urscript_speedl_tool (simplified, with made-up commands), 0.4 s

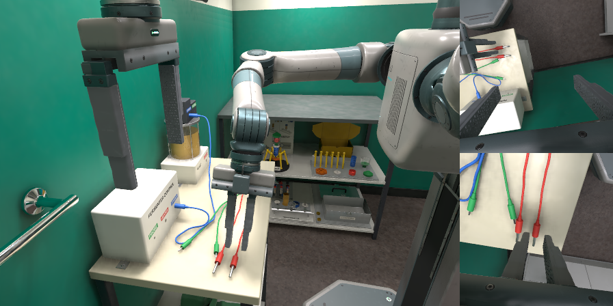R 4 433 475, -13 95 -29, 97 6 -22, 25. L -107 154 344, 0 100 0, -24 0 -97, 128. Camera 490, -1 41 91, 100 3 0

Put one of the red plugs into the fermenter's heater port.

right: speedl(in_tool([0.023, 0.000, 0.072, 0.00, 0.00, 0.00]), a=5)
right: rq_move(206)
left: speedl(in_tool([0.000, 0.000, 0.000, 0.00, 0.00, 0.00]), a=5)
left: rq_move(0)
